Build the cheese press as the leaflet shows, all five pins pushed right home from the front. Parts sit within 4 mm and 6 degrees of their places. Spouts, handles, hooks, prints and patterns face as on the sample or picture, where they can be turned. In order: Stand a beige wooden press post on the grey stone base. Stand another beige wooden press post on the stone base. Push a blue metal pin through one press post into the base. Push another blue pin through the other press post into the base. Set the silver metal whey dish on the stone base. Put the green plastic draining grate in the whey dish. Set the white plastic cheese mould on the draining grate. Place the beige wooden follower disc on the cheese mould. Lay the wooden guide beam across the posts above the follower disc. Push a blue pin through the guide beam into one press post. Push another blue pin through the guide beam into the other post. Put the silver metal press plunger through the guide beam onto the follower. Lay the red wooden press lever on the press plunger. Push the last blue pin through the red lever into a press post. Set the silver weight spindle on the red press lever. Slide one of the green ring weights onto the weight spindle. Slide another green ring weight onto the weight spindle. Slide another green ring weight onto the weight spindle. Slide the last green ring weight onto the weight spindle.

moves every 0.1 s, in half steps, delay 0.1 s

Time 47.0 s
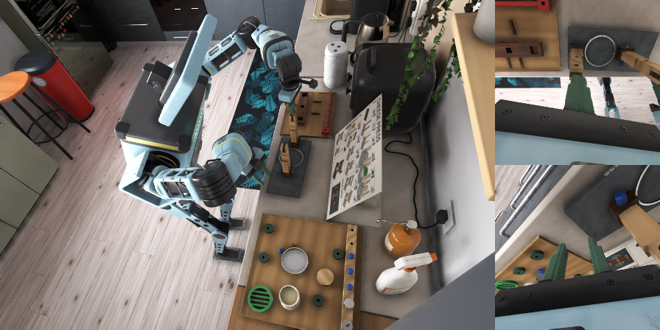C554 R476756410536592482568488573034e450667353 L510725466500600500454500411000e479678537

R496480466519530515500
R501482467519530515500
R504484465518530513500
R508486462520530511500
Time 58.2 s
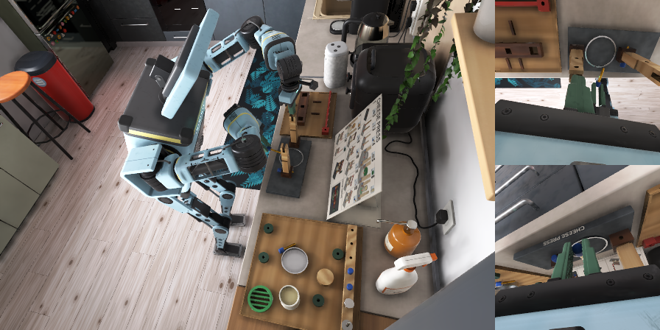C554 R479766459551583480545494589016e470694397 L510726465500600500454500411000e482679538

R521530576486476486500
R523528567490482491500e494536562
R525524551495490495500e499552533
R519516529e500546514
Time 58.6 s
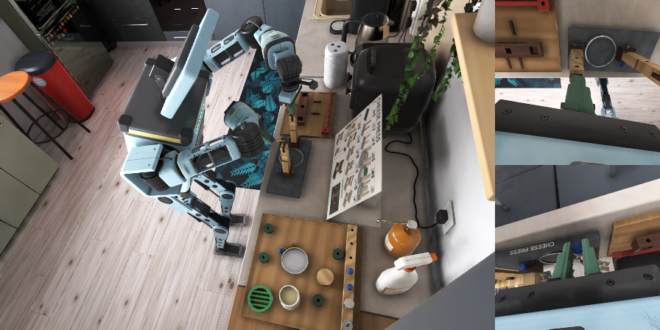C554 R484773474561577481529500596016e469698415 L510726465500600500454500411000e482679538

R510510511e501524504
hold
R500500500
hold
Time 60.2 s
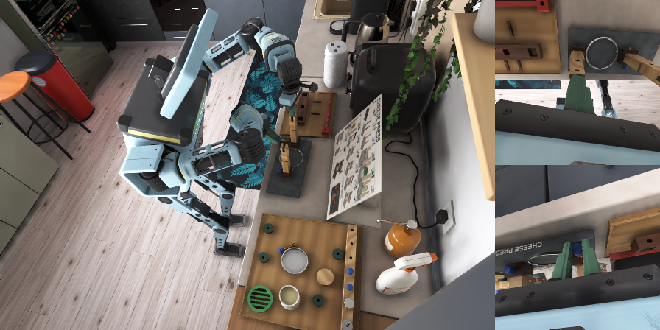C554 R490774474561577482529500596016e470703413 L510729466501600500454500411000e483681539

R519500493
R529500491
R536500488
R540500487
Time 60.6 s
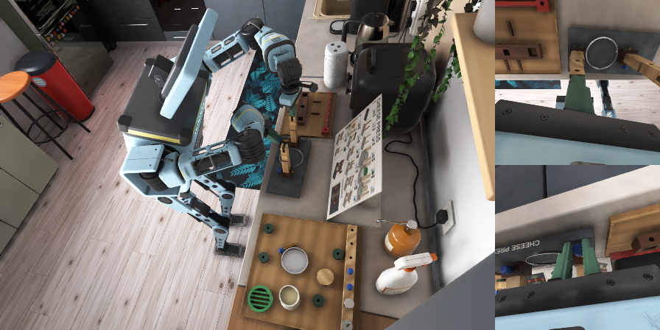C554 R492774473561577482529500596016e470703412 L510729466501600500454500411000e483681539

R540500487
R536500488
R533500488
R529500489
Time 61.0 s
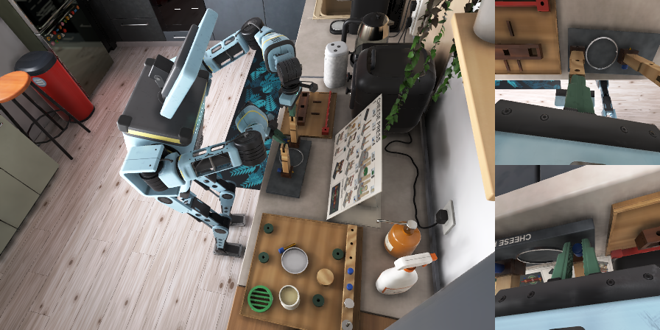C554 R498774471561577482529500596016e471703410 L510729466501600500454500411000e483681539

R527500489
R525500492
R519500493
hold
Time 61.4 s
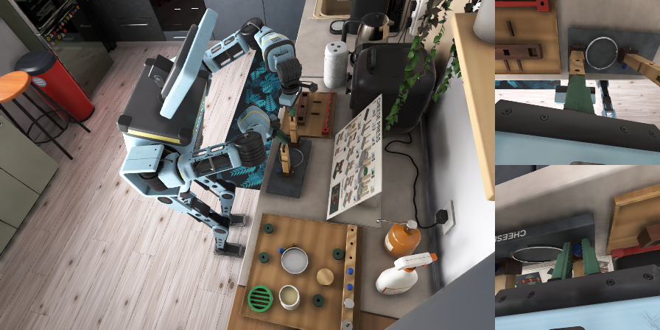C554 R500774471560578482529500596016e471703409 L510729466501600500454500411000e483681539

L502518500
hold
R517500493
R510500496
R502500498499500496518
R500500498
hold
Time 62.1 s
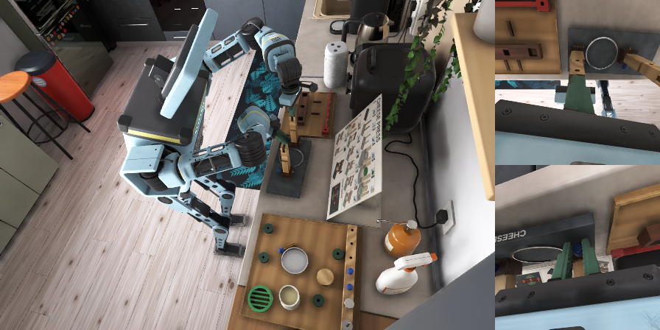C554 R500774470561577482529500596021e471703409 L510729466501600500454500411000e483681539

hold
hold
hold
hold
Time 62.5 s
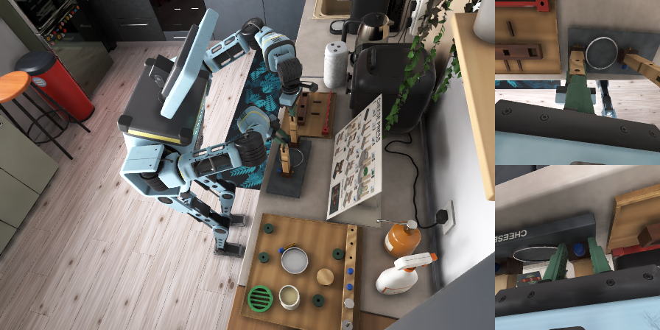C554 R500774470562577482529500596034e471703409 L510729466501600500454500411000e483681539

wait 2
R502502502
hold
R502502502
R502500502
hold
R500498500 L500514500
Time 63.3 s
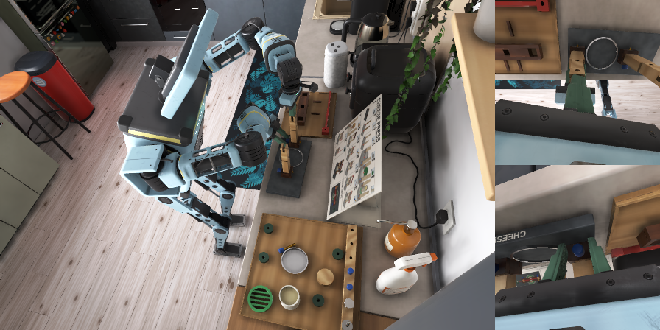C554 R500774471562577482529500596034e471703409 L510729466501600500454500411000e483681539

R488492504 L500502500
R476482502 L500486502
R461468482 L501470506500494500500e492480503
R452456453500502502540 L502462514500486500540
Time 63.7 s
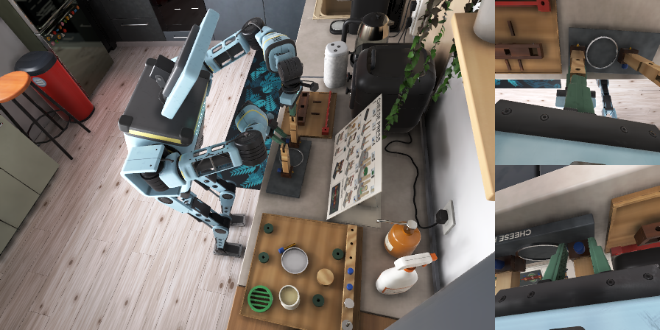C554 R497771471562577482529500596034e471702409 L510727466500600500454500411000e483681539

R452456429503510504540 L506478523500476500540
R457458412505518507540 L512498533500468500540
R463464403508524511540 L515508538500464502540
R467468398508528513540 L513508538500462502500
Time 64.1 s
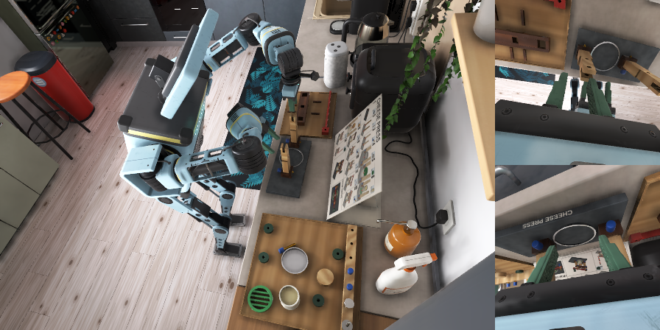C554 R487761455558579479537498593073e471695397 L512723472500600500472500404039e481678542

R466470396508532513536 L511506539500462500500e491498532
R466470396508532511500e472464405 L510506537500464500500e489496530
R466468396510532511500e461460403 L511508539500464500500e490498528
R466472396510532512500e456478394 L511516539500464500500e495506529
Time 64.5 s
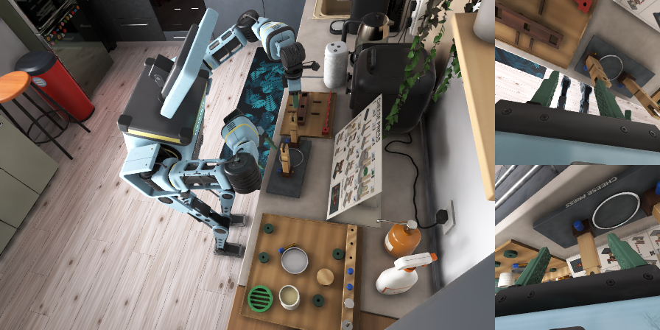C554 R480755433546585473556496583099e466689376 L514725480500600500500500400057e479677548

R472470395510534512500e446486394 L512510536500462500500e490504526
R474480395511534514500e437498393 L513520538500462502500e490510526
R482482393512534512500 L513522538500464500500e490508528
R488490394512534512500 L511528539502464500500e492512526
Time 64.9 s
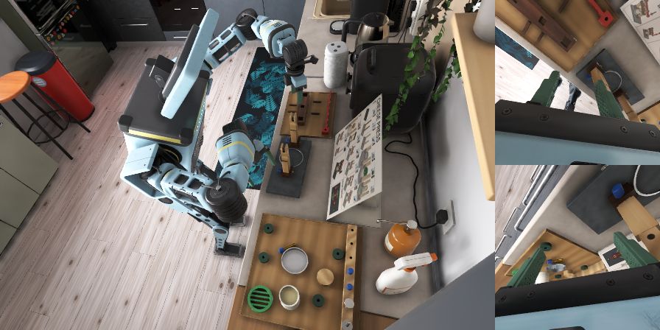C554 R474749410531591471575496566110e455686353 L517728488500600500528500404057e477679555

R495496395512534510500 L510530537500462500500e492512526
R501502398512534508500 L512536536500464500500e492514526
R512508401513536508500 L513538538500464500500e492512526
R517516406513534508500 L511542539500464502500
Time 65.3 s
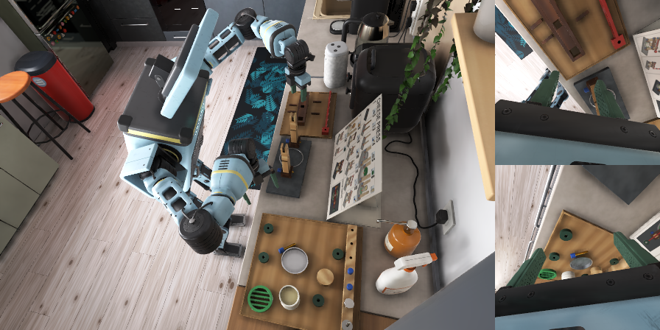C554 R474748388517595474590496544110e437689333 L520735496501600500553500415057e475681560

R525522407513534506500 L513546538500462500500
R529526410515534504500 L513548538500464500500
R536532411515534504500 L511552539500464500500
R542536412514534502500 L511556539500462500500
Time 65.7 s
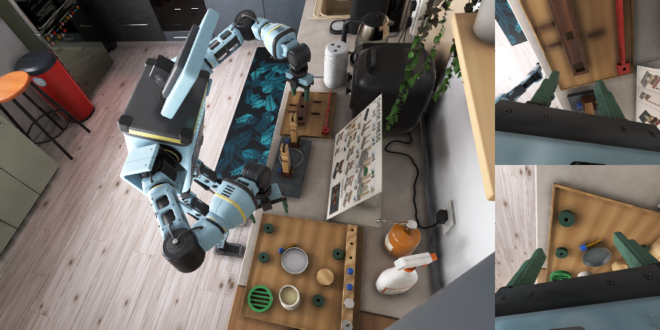C554 R480753368507598482598497519110e423697323 L522745505500600500574500433057e474686566

R546540413514534502500 L513558538500462500500
R547540415514534502500 L513556538500464500500e494518515
R547540419514534502500 L513556538500464500500
R544536426514530502500 L510552537500464500500
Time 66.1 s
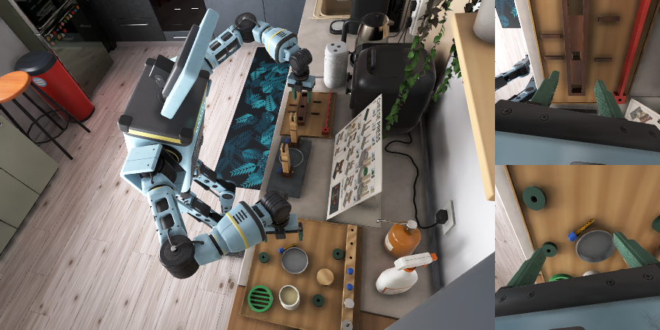C554 R490761350501600493600498493110e419702320 L525757513500600500590500457057e472691570

R533530442510522500500 L507546531500472502500
R522516464506514499500 L507528519500482500500
R511508484502508500500 L504514510500490500500
hold
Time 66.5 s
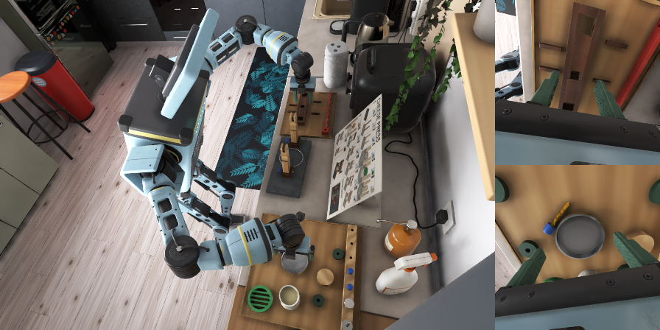C554 R497767339500600500598500478110e421704321 L527765519500600500597500474057e471695572

hold
hold
hold
R500512498
R501526496502500500500
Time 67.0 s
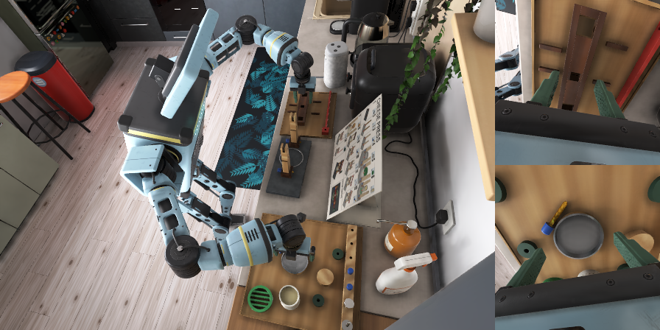C554 R497767339500600500597500478110e421705321 L527765519500600500597500475057e471695572

R501538496
R501540496
R500534498
R500526500500500498500
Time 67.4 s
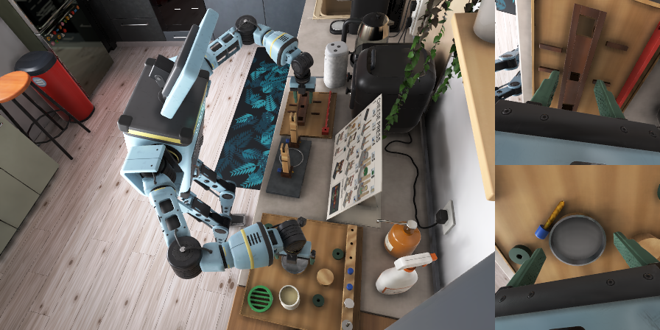C554 R497774338500600501597500478110e422707321 L527765519500600500597500475057e471695572

R500514500
hold
hold
R500500500500500500478
